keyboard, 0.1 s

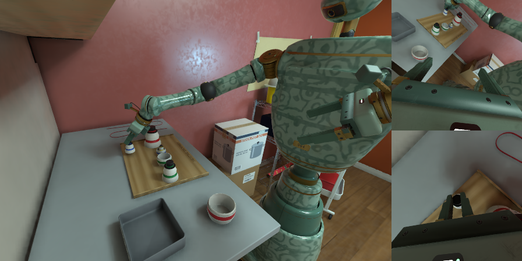R -291 372 704, -58 81 5, 8 -1 100, 19. L 286 155 402, -57 56 61, 55 -29 78, 110. Base. Camera 449, 1 41 91, 100 -3 0

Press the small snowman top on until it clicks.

R> d12 r12 w1 q1 x9
